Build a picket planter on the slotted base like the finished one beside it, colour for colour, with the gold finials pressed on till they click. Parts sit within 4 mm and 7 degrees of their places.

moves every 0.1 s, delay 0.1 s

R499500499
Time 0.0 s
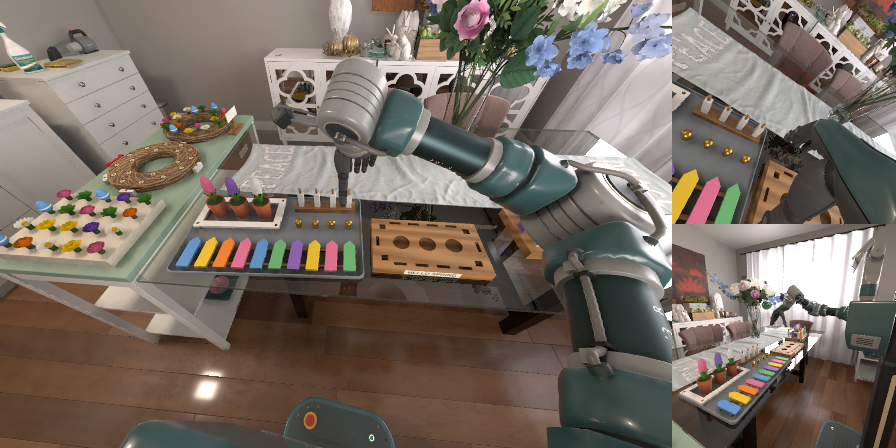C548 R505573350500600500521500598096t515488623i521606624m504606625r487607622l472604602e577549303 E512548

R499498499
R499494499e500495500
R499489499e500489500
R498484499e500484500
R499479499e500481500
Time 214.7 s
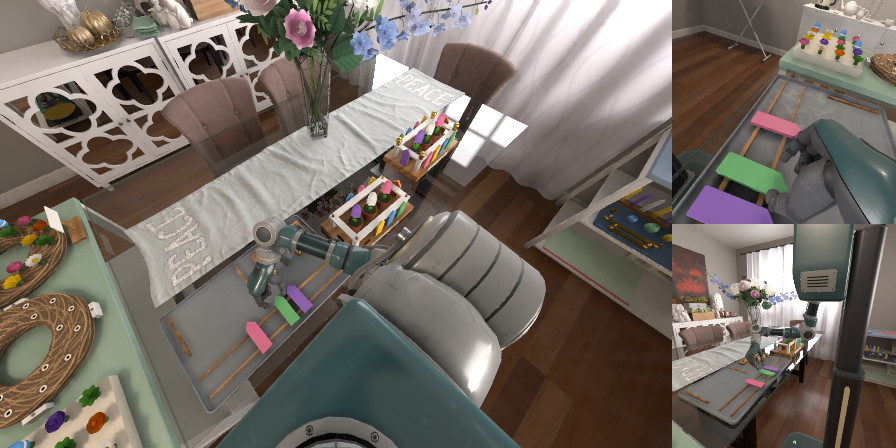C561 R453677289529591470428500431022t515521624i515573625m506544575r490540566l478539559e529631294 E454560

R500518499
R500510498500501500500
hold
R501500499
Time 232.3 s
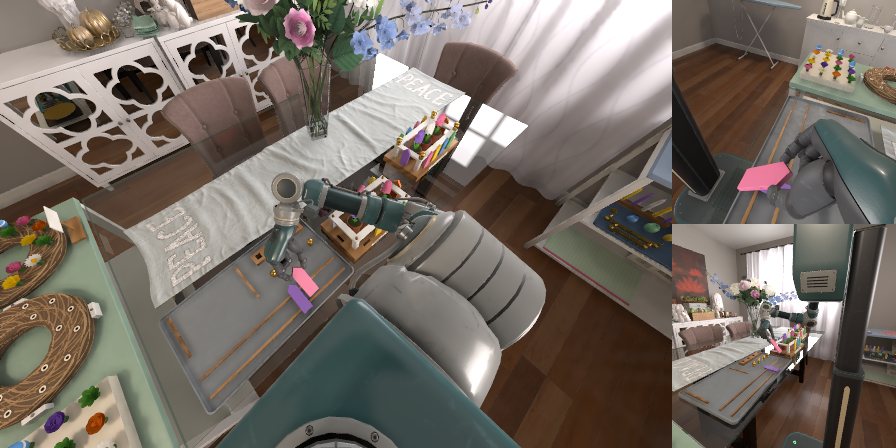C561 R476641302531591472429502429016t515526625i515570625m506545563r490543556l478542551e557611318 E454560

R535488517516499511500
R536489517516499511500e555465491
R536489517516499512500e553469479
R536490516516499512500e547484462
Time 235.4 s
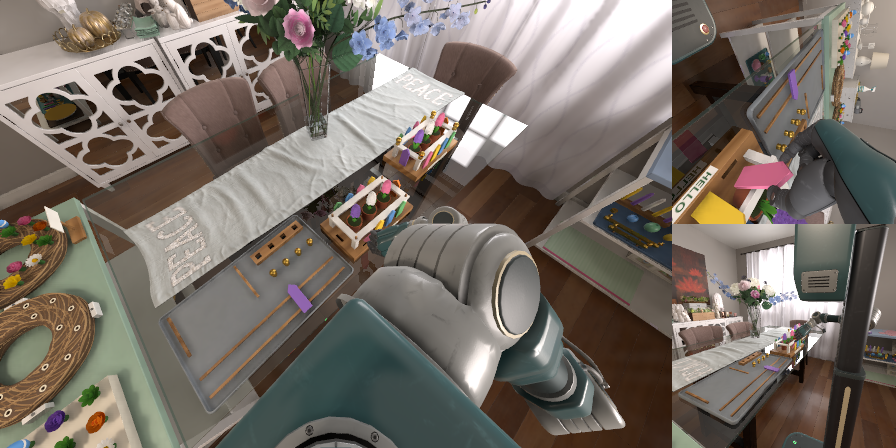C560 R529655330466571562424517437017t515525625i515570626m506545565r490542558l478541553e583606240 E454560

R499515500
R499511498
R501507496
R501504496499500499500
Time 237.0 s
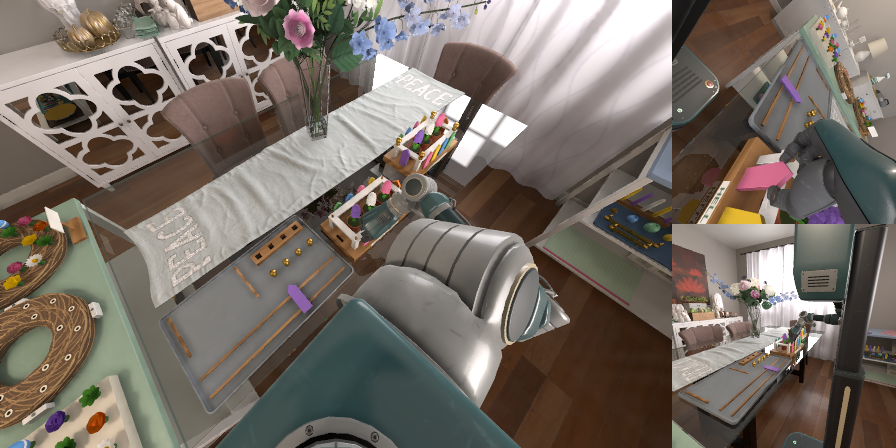C561 R526661337478595523424499434017t515525625i515570626m506545565r490542558l478541553e585610272 E454560

R501506501
R500505500
Rt502507498m500499501
Rt503509498i500491498
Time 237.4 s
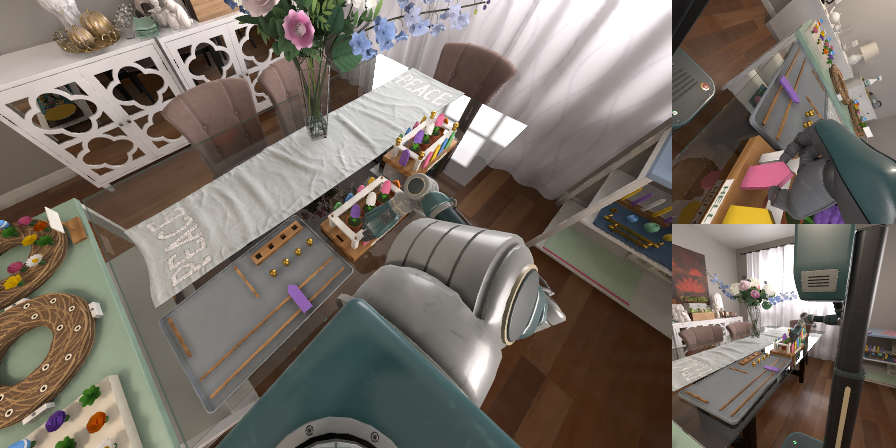C560 R526662338477595523425498434017t513526624i515570626m506545565r490542558l478541553e585610272 E454560

Rt504510498i501490498m500500499r499501499l501500499
Rt504511498i501488498m500501498r499501498l501501499
Rt501507499i501493499
hold
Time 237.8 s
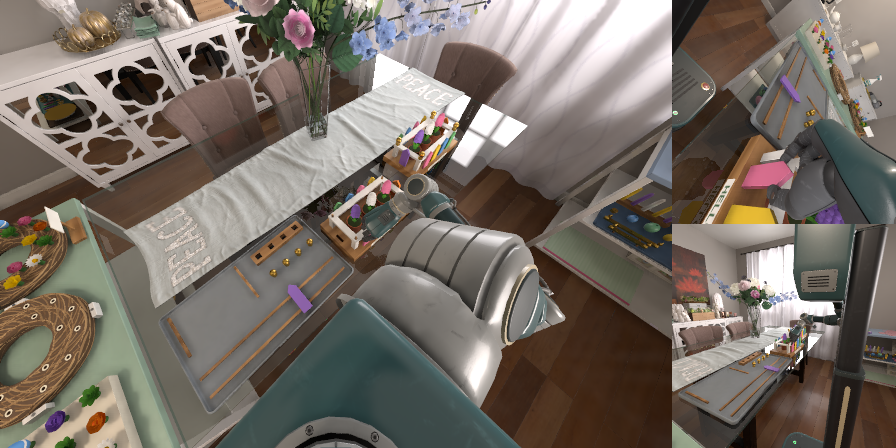C561 R526663338477595523425498434017t515526625i515570626m506545564r490543557l479542552e585611272 E454560

Rt500503499i500496499r500500501
R499500500499500499500t500501500i500500499m500500501l500499500
Rt500499500i500501500
R499500500499500499500t500499500i500502500
R499500499498500499500t500498500i500502500
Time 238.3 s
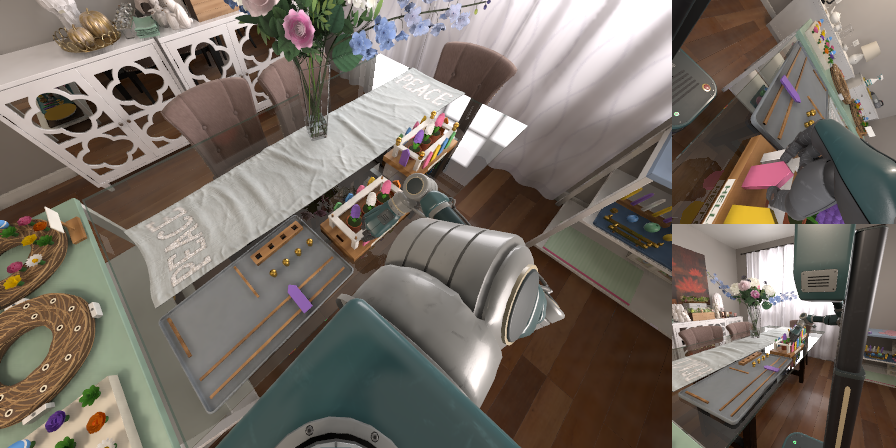C561 R526663338478595522425498434019t515525625i515572625m506545565r490543558l478541552e585610273 E454560

Rt500498500i500502500
R499495499499500499500t500497500l500500501
R499487499i501500500m500499504r500500502
R495478498499500498500m500499507r500498506l501499505
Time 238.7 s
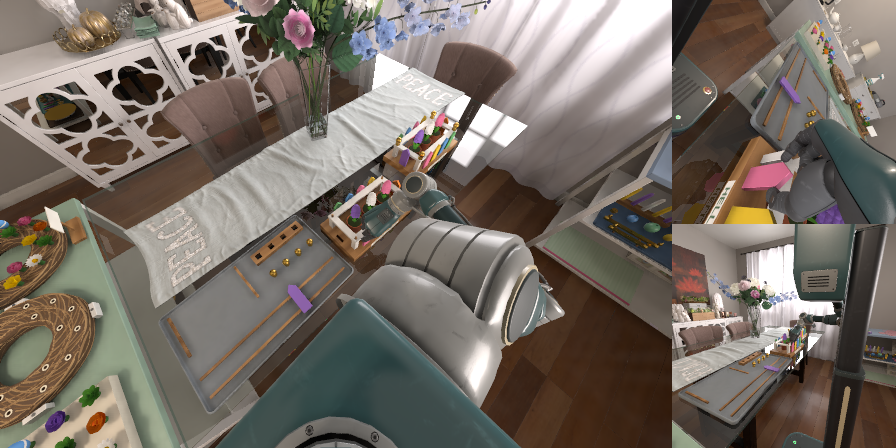C561 R526662338479596520425497434022t515522625i515574625m506545565r490543558l478541552e585610274 E454560

R489471495496500496500i500499500m500499507
R477473488493499493500m500500505r500500503l500500503
R463483480492499492500m500500503r500500502l500500502
R454495474491499491500r500500502l500500502
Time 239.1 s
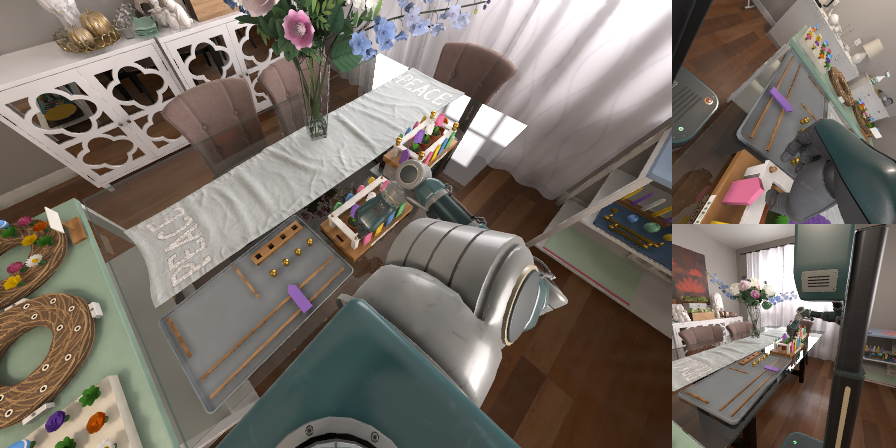C561 R518651333487598512425498434022t515521625i515573625m506544573r490541564l478540557e586608281 E454560

R451503472490499490500
R451508472490498490500e475515528
R452512473490499491500r500499501e469519525
R452515473490499491500l501499501e464521521
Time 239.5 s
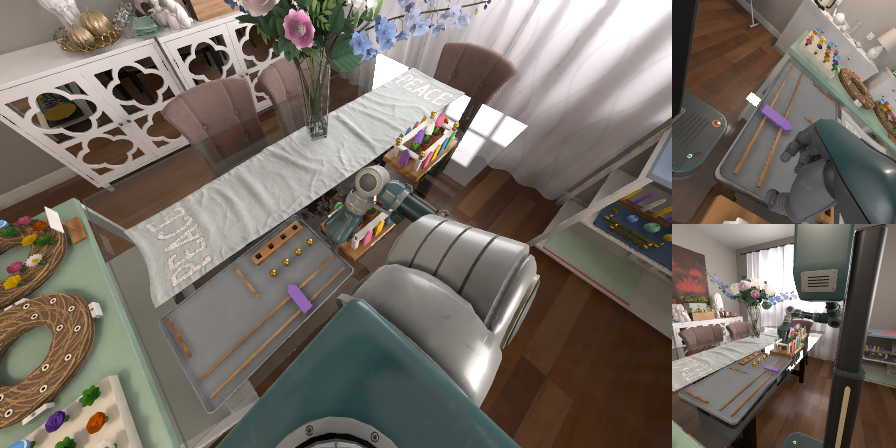C561 R498654321501600498426500433022t515521625i515573625m506544574r490541566l478540559e576614292 E454560

R453517472490499491500e459522517
R454518472490499491500e455522512
R455519473490499491500e454521508
R458519475491499492500e454518505
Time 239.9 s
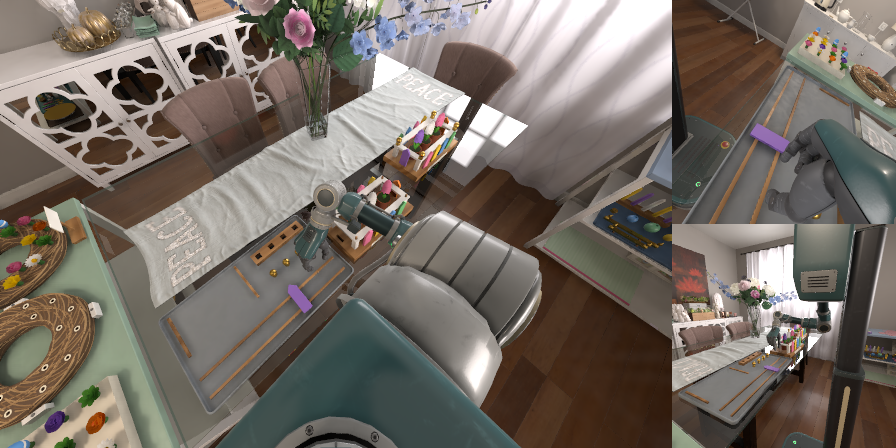C561 R480661309515597483427500432022t515521625i515573625m506544574r490540566l479539560e558623298 E454560

R462519478492499493500e457515502
R467518480493499494500
R472516483494499494500
R478515486495500495500
